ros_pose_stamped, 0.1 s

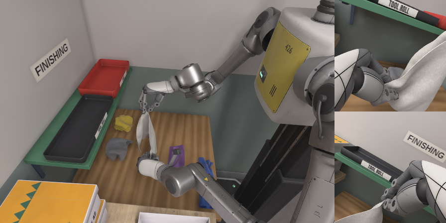R 551 -3 371, 37 19 -91, 92 6 39, 0, tips 17 43 135, 25 54 136, 7 52 136, -11 52 131. L 523 94 202, 7 -81 -59, -100 -9 0, 0, tips 17 -41 135, 24 -55 136, 6 -55 136, -11 -52 131. Base. Camera 437 574 885, 3 -75 -66, -100 -8 4
right_pose: {position: {x: 0.5512, y: -0.0030, z: 0.3711}, orientation: {x: 0.657, y: 0.723, z: 0.201, w: 0.076}}
right_gripper: {position: 0.0000}
right_thumb: {thumb_x: 0.0173, thumb_y: 0.0433, thumb_z: 0.1348}
right_index: {index_x: 0.0255, index_y: 0.0535, index_z: 0.1355}
right_middle: {middle_x: 0.0068, middle_y: 0.0517, middle_z: 0.1360}
right_ring: {ring_x: -0.0111, ring_y: 0.0515, ring_z: 0.1315}
left_pose: {position: {x: 0.5233, y: 0.0944, z: 0.2023}, orientation: {x: 0.656, y: -0.603, z: 0.335, w: 0.307}}
left_gripper: {position: 0.0000}
left_thumb: {thumb_x: 0.0168, thumb_y: -0.0407, thumb_z: 0.1353}
left_index: {index_x: 0.0241, index_y: -0.0550, index_z: 0.1359}
left_middle: {middle_x: 0.0062, middle_y: -0.0547, middle_z: 0.1360}
left_ring: {ring_x: -0.0112, ring_y: -0.0516, ring_z: 0.1315}
base: {forward: 0.0000, left: 0.0000, turn_left: 0.000}

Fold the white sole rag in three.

right_pose: {position: {x: 0.5512, y: -0.0030, z: 0.3712}, orientation: {x: 0.657, y: 0.723, z: 0.201, w: 0.076}}
right_gripper: {position: 0.0004}
right_thumb: {thumb_x: 0.0198, thumb_y: 0.0638, thumb_z: 0.1277}
right_index: {index_x: 0.0219, index_y: 0.0415, index_z: 0.1311}
right_middle: {middle_x: 0.0059, middle_y: 0.0460, middle_z: 0.1329}
right_ring: {ring_x: -0.0111, ring_y: 0.0518, ring_z: 0.1315}
left_gripper: {position: 0.0004}
left_thumb: {thumb_x: 0.0197, thumb_y: -0.0630, thumb_z: 0.1275}
left_index: {index_x: 0.0222, index_y: -0.0426, index_z: 0.1311}
left_middle: {middle_x: 0.0057, middle_y: -0.0485, middle_z: 0.1330}
left_ring: {ring_x: -0.0112, ring_y: -0.0518, ring_z: 0.1314}
